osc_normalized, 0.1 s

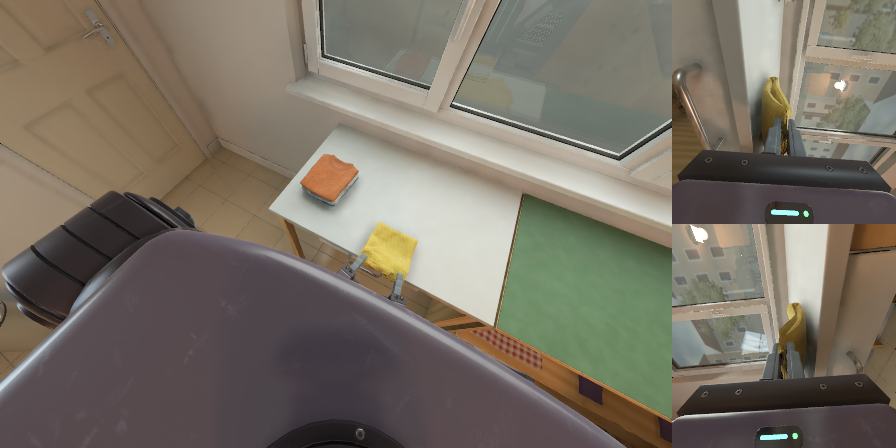R 381 -57 52, 98 19 -3, -3 0 -100, 8. L 383 80 52, 98 -21 -3, 3 0 100, 7. Base. Camera 108 32 802, 41 23 -88, 49 -87 0

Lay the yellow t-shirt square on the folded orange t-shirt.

[-0.001, -0.001, 0.031, 0.003, 0.048, 0.000, 0.88, 0.001, -0.001, 0.031, 0.004, 0.045, 0.001, 0.88, 0.000, 0.000, 0.000]
